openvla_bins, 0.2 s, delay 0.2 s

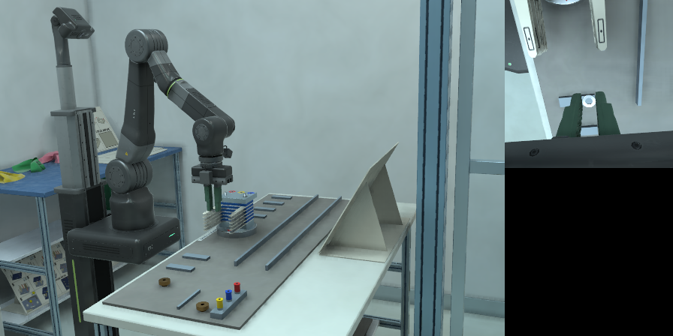R -111 113 1595, 5 98 20, 91 4 -42, 16. Base. Camera 585, -4 -98 -21

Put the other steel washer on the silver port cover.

132 116 162 128 128 128 33 128 128 128
